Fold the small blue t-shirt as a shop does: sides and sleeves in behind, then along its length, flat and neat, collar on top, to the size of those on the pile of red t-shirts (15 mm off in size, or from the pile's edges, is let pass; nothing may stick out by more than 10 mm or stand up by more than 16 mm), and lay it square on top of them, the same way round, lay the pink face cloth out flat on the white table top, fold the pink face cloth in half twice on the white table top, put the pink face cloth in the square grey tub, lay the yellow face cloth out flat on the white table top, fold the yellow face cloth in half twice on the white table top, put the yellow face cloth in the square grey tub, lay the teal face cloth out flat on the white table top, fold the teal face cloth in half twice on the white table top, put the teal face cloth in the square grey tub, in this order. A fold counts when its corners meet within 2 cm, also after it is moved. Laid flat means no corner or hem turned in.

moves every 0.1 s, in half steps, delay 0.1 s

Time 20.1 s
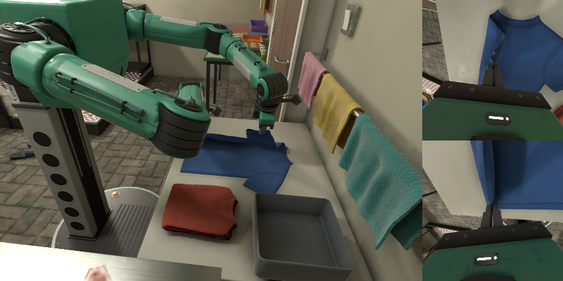C534 R488636464503594535490535407004e486566355 L550623445504594534490535407003e508554510

R498506490508500498500 L495526470508500498500
R498506492508500498500 L495528474508500498500
R498506494508500500500 L495526476508500500500
R498508496508500500500 L495528480508500500500
R498508496508500500500 L497528484508500498500
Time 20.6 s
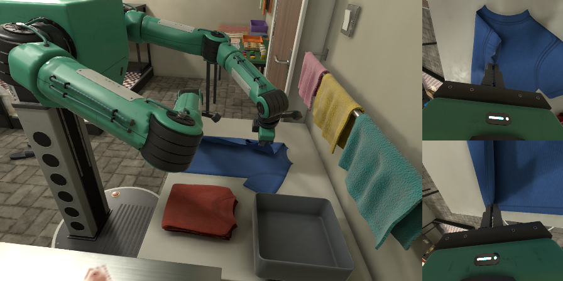C534 R488638461504591541490541409004e483569348 L549630438504591541490541409003e506559496

R498506496508500500500 L498526490508500498500
R498506498508500498500 L498524492506500498500
R498506500506500498500 L496524494506502500500
R498506500506500500500 L498522496506502500500
R498504500 L498520498
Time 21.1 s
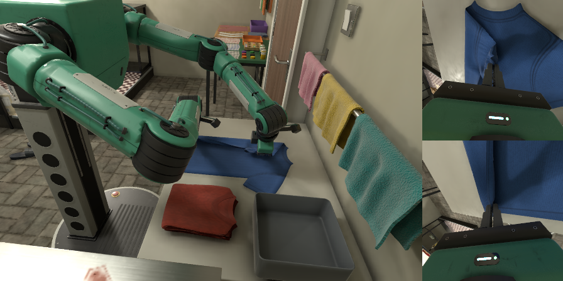C534 R488640460505588547491548413004e480572344 L549638434505588548490548413003e502563487

R498504500504500500500 L498518500504500498500
L498510502
hold
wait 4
R498500504 L498498504
L498498506
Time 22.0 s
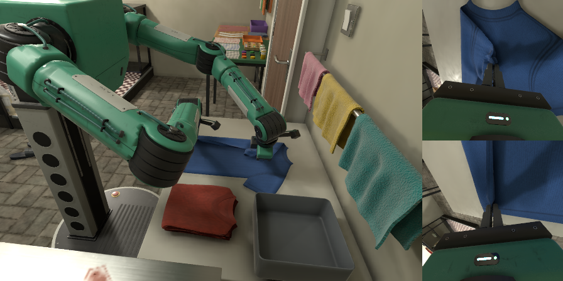C534 R488641460505587550491550414004e478573343 L549642434506587550491550414003e501566484

hold
R498498502
hold
hold
L498498498
R498500500 L498498494
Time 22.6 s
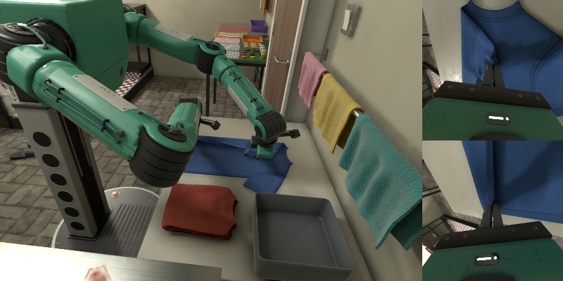C534 R488641461505587550491550414004e479573343 L549642434506587550491550414003e501566484

R498500498 L496498490
R498500496 L495498488
R498500496 L495498486
R498500496 L495498486
L497498488
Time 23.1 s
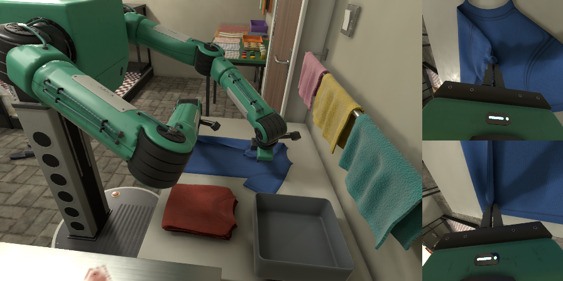C534 R488641460505587550491550414004e478573342 L549642431506587550491550414003e500566481

R498500498 L497500488
R498500498 L496500490
R496500498 L496498494
R496498500
L498498500
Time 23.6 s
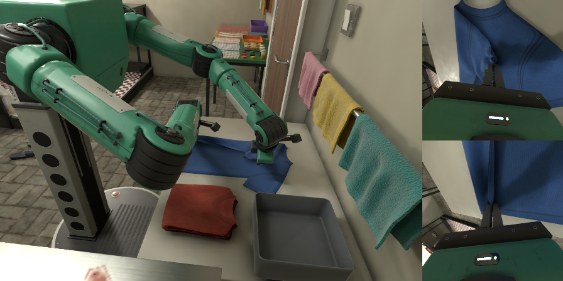C534 R488641459505587550491550414004e478573342 L548642428506587550491550414003e498567477

hold
hold
L498494506
L498488508e504490500
L498486510
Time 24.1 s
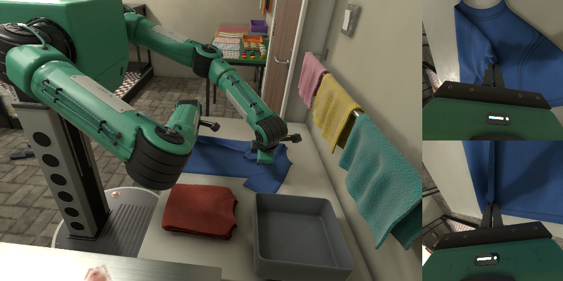C534 R488641458505587550491550414004e478573341 L548642428506587550490550414003e498567477

L498486510
L499490512
L499494512
L498502510
L498506508
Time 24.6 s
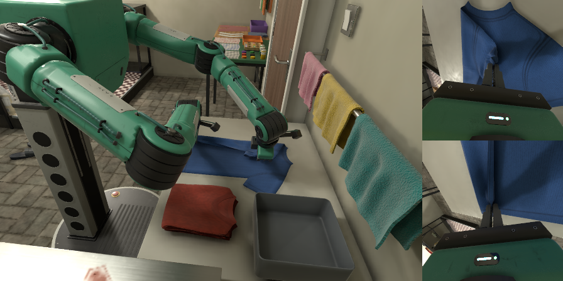C534 R488641459505587550491550414004e477573341 L549639430506587550491550414003e500564480

L498508506
L498506506
hold
hold
L498498502
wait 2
L496498496
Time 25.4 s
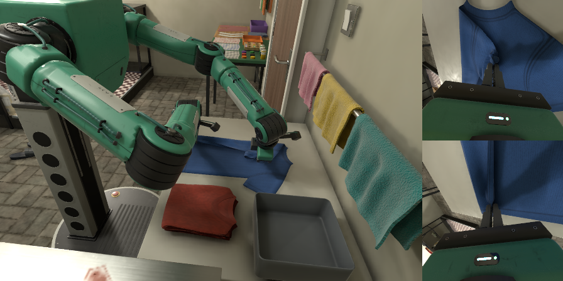C534 R488641458505587550491550414004e477573341 L549641431506587550491550414003e500565481

L496498490
L495498488
R498496500500500500510 L495498488500500500509
R498496498494500500508 L498498492494498500500
R498496496488500501514e517478515 L498498494488500503516
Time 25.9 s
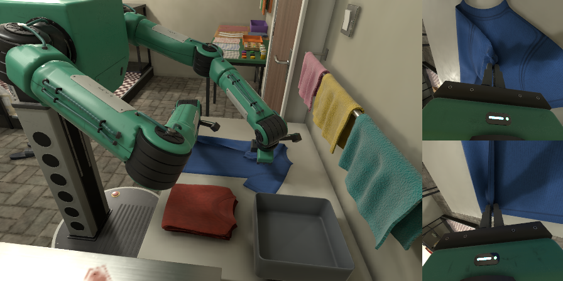C534 R488641458505587549491550414012e477573341 L548642428506587550491550414012e498566477

R498496496484500501500 L498496496484500503500
R498496492482500501513 L498496496482500501506
R497496486480500503500 L496496492480500501500
R497496482480500503500 L495498488480500501500
R497498480480500501500 L495496484480500503500
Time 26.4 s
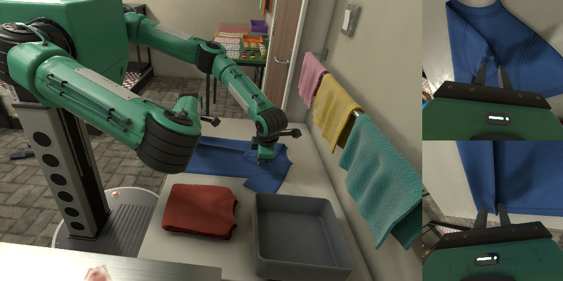C534 R488640455504593535490536407026e482567346 L548641426504593536490536407026e501566484

R495498478482500501500 L495496480480500503500
R495496474484500503500 L497492478482500501500
R495492472484500503500 L495486476486500501500e502492500
R495482472484500501500 L495478474486500501500
R495472474486500501500 L495468476486500501500
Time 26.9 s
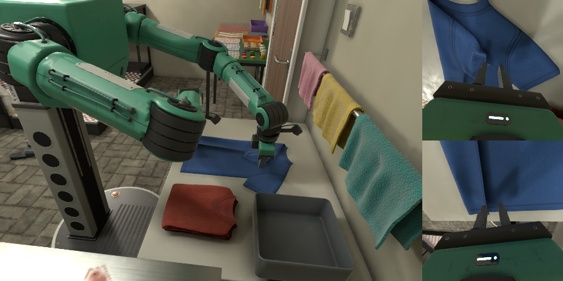C534 R487639449502598521489521403026e484562348 L547639420502598521490521403026e502565489

R495458478486500501500 L493458482484500503500
R493446482486500503500 L491448488486500503500
R491440488486500503500 L490446494488500501500
R492444492488500501500 L490452496490500500500
R496464496 L494470500
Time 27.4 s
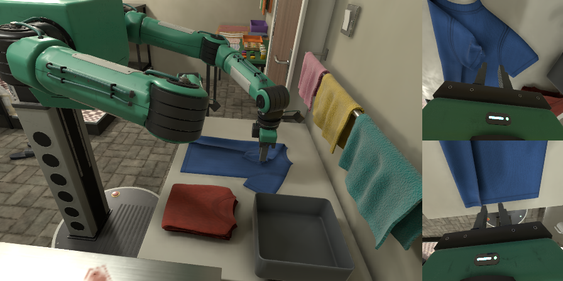C534 R485627443501600509489509401026e486552348 L546628416501600509489509401026e505561494

R498486498 L496488500
R498498500
hold
R498498500 L498498504498500500500
R498498494 L503500514
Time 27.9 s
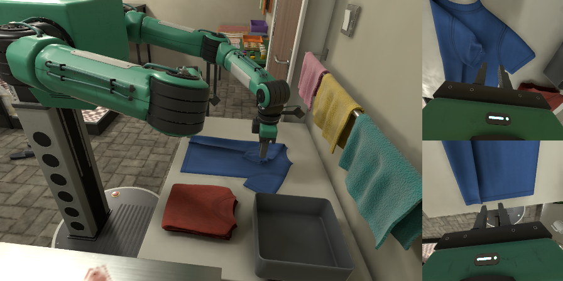C534 R485624443501600507489507401026e487549349 L546625416501600508489508401026e505560496

R497496488 L507502528500500500494
R497496484 L512506540500500500500
R497496480 L514510545498500500490e506504534
R495496478 L514514549e504504540
R495494476 L514518549498500500486e502510538
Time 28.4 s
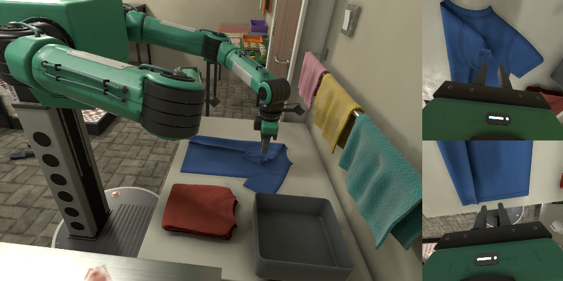C534 R485623439501600507489507401026e485549345 L549627424501600506489506401017e506561502

R495494472498500500500 L512524548e500512536
R497494470 L512530548498500500496
R497494468 L510532546498500500500
R494494466500500500504 L508536542496500500500
R494492466 L505538532494500500500
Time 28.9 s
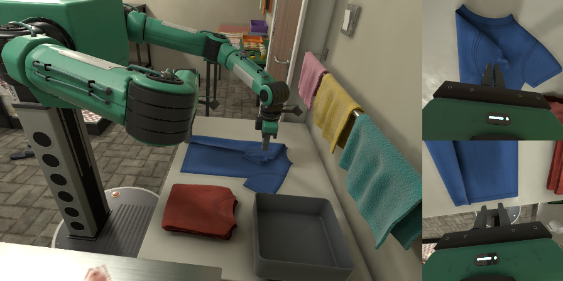C534 R484622432501600506489507401026e481547338 L552634435500600505489505401005e506564513

R496492464 L503538522492500500495
R496494464498500500500 L500528504
R496494462e477490469 L497520488
R496492462e474488467 L497508476
R496492460e473490469 L495502470
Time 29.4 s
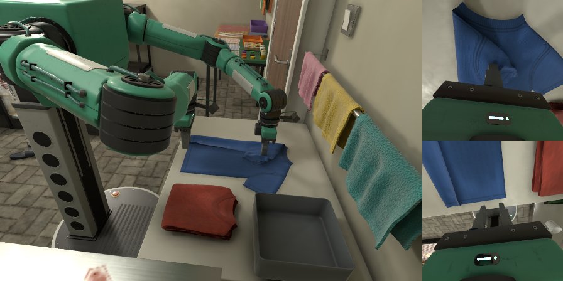C534 R483621421501600506489506401030e474545329 L553643438500600500490500401000e505569516

R494494462 L497500470
R494494462 L497500470
R496492462498500500500 L499496472
R498494462498500500505 L497498470
R500494464 L497498470
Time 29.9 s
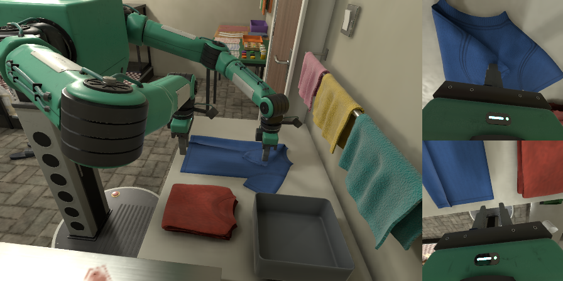C534 R483619412501600506489506401030e466543320 L553643431500600500489500401000e505570509

R500494466 L497498470
R502494466 L497498472
R506494466498500500500 L497498472e494496462
R509494468 L499498472e494494460
R509494470 L499496472
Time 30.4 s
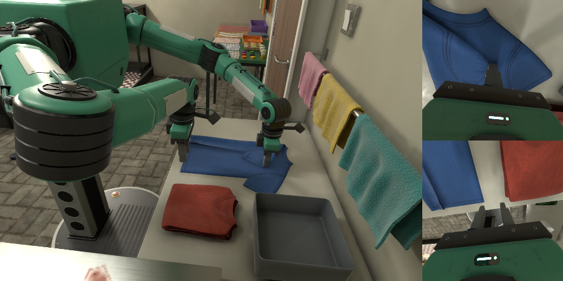C534 R484618401501600505489505401035e458542313 L552644422500600501489501401000e504570500

R509494470 L495490476
R511494471 L491478484
R511494475 L486462495
R509494478 L478448503
R509496480 L469434519
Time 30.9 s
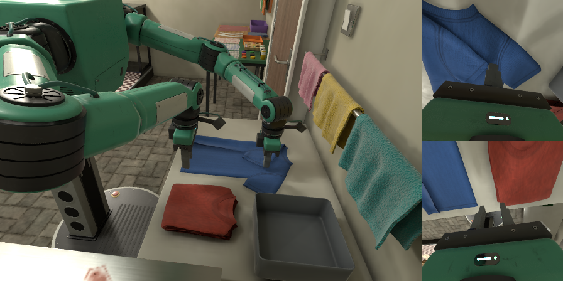C534 R487617393501600505489505401035e451541308 L550638417500600501489501401000e503568496

R507496482498500500505 L459432534
R507496486e494492496 L460442542e513472561
R505496488 L466458540
R502498492 L479476527
hold
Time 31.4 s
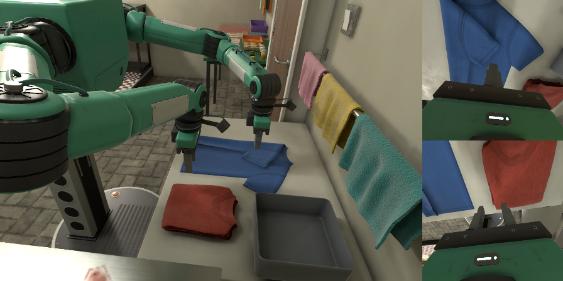C534 R489616388501600504489504401040e448540306 L542624425501600500489500401000e507561510

hold
hold
hold
hold
hold
R512498497 L485496517
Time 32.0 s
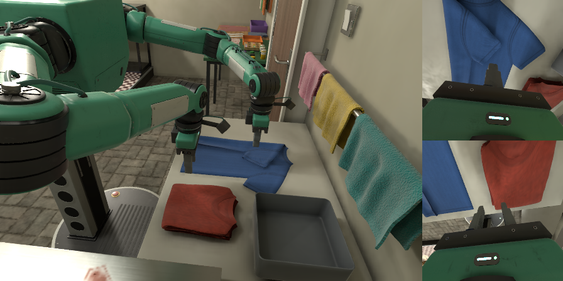C534 R489617388501600504489504401040e448540305 L541624425500600500489500401000e507561512

R526498493 L471494531500500500510
R538498490 L460492544500500500508
R542498490 L454492546502500500506
R548500490 L446494544
R554500490 L440496541502500500505e496498546
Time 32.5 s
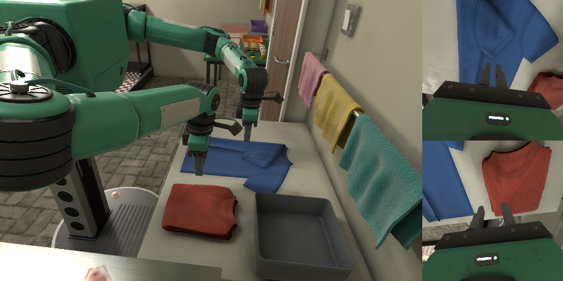C534 R496617386500600504489504401040e449540306 L534623433500600501490501401012e507561522

R558500491 L436496537502500500500e496496540
R562500493 L431496531504500500505
R564502495 L427498519
R566504497e535500526 L424500507502500502505
R570508503e541504532 L418502492502500502500
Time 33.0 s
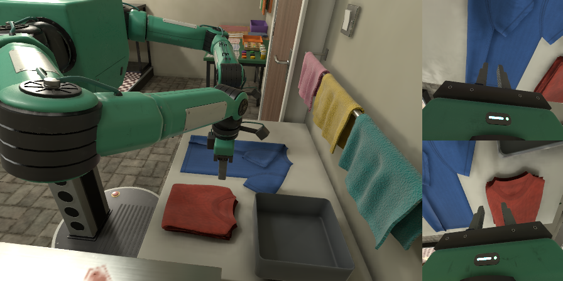C534 R514617383500600504489504401040e455541311 L515622441501600503490503401027e506561532

R573514511e548510540 L413506476504500500504
R571522517e550516544 L412510460
R567526519e550516548 L418514450502500500500
R561528519 L430514447502500502500
R551530518 L440516449502500502505
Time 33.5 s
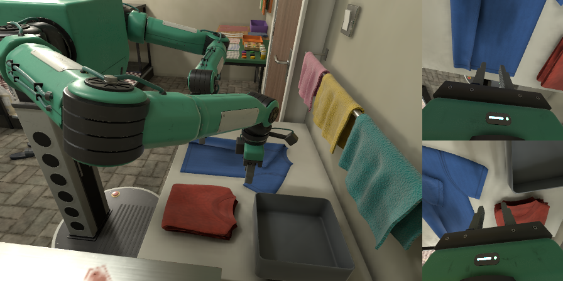C534 R533623386500600504489504401040e467543320 L494625432501600506490506401031e506565523

R539532514 L454522452502500500500
R531534511 L468530455e494518446
R522538507 L478536461e492518454
R516542505 L482538465
R512538505 L487538471
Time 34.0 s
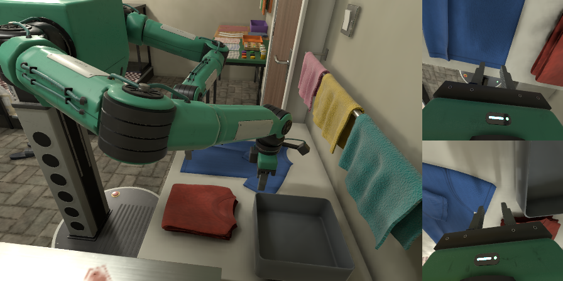C534 R542633389500600504489504401040e474548329 L485633420501600507490507401036e505570508

R508532504500500500500 L491532474
R502518504 L495518486
hold
hold
L498498502
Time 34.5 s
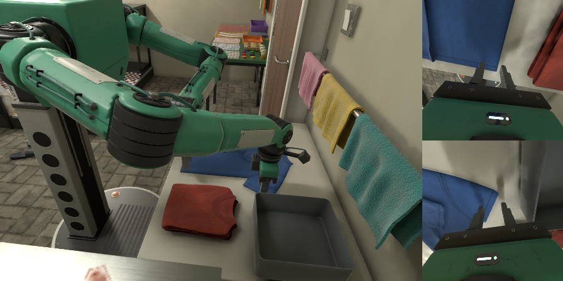C534 R544639389500600505489505401040e476552331 L483639416501600507490507401036e503574502

hold
hold
R500500502 L498502502
R500504502 L498506502
R500508504 L496510502
R502510502 L496512502
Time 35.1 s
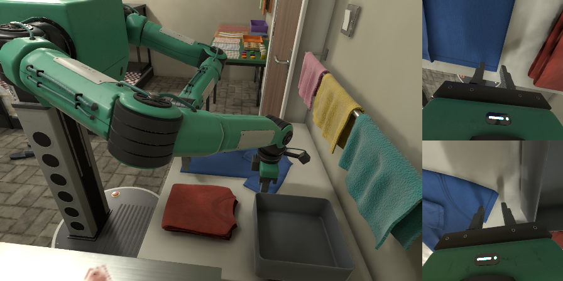C534 R544639389500600505489505401040e476553332 L483640416501600507490507401036e503574502

R502510502 L496514500
R502510502 L496514500
R502512504 L496512502
R502512504 L496512502
R502508504 L496510502
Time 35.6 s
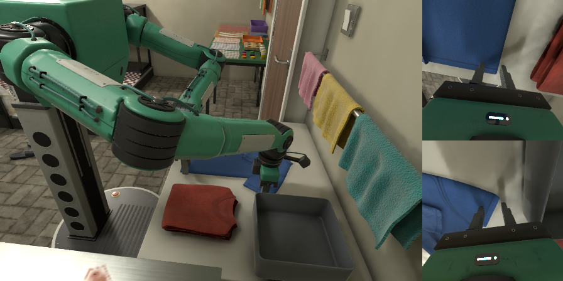C534 R545643390500600504489504401040e477555333 L482643416501600507490507401036e502576502

R502506502 L496508500
L498504500
hold
hold
R500504504500500500496
R500504506500500500492 L498504502500500500497
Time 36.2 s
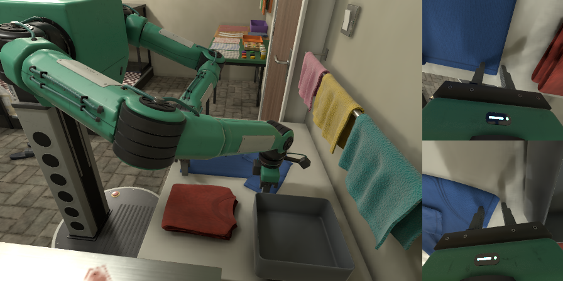C534 R546643390500600504489504401040e477555334 L482645416501600507490507401035e501577502

R500504508 L498504504
R498504506500500500496 L500504506500500500495
R498504506 L500504508
R498506506498500500496 L500502510502500500496
R498506508 L501502512
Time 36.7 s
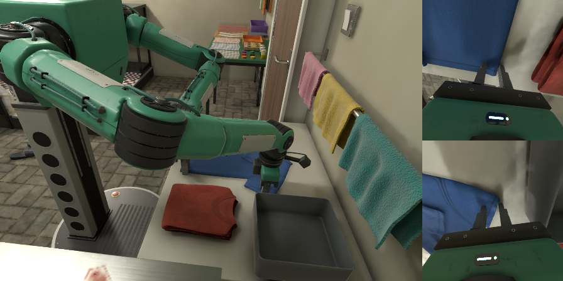C534 R546643391500600505489505401024e477556334 L482645416501600506490506401025e502578502

R496506506500500500497 L500502510502500500496
R496506506500500500500 L500504510
R496506506498500500496 L500502508500500500496
L500504510
R498506506500500500496 L500504510500500500496
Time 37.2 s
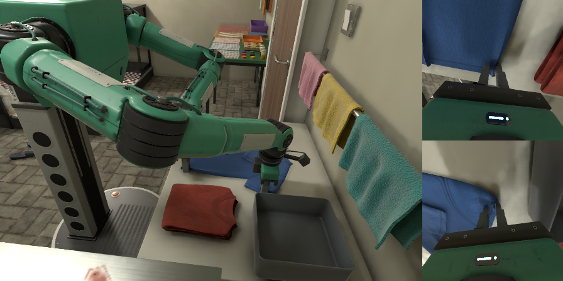C534 R546643392501600504489504401016e478556335 L482645417500600507490507401016e502577503

R498506508
R496506506500500502494 L500504506500500500494
R496506508498500502494 L500504510500500500494
R498506508 L500504510
hold
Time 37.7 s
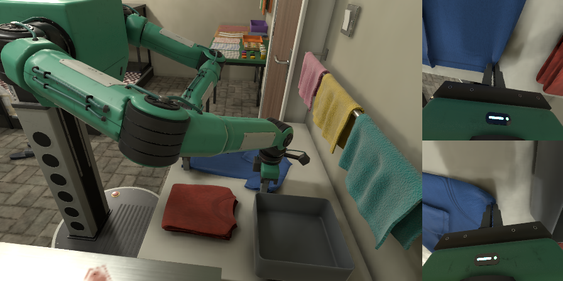C534 R547643394500600504489504401004e479556336 L482645419501600507490507401005e502577505

hold
L498504504500500500490
hold
hold
R496492502498500500500 L498498504498500500500
R496480504496500500500 L498492504496500500500
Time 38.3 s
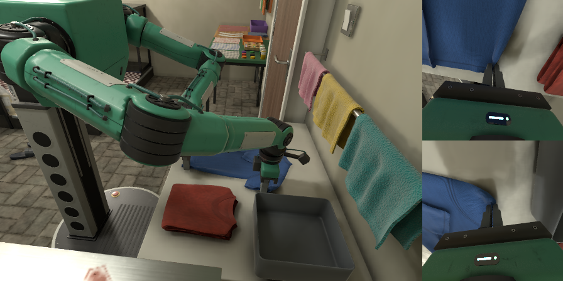C534 R547643394500600504489504401004e479556337 L482645419501600507490507401004e502577505

R498470506492498500500 L500488504494500500500e505492514
R498468508490498500500 L498488504492500500500
R500466508490500500500 L498488504490500500500
R500466510490500500500 L498488504490500500500
R501466516490500500500 L500486506490500502500
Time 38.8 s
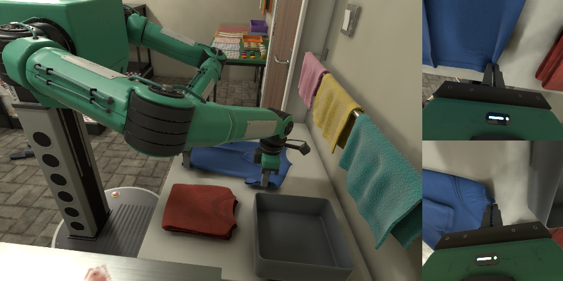C534 R547638395500600499490499401003e480551338 L482643420500600502490502401004e503576509

R499464520490500500500 L498486508488500503500
R499464524488500503500 L498486510488500501500
R501464528488500503500 L499488512488500501500
R501466532488500501500 L499488512488500501500
R502468534488500501500e524476545 L501488514488500501500
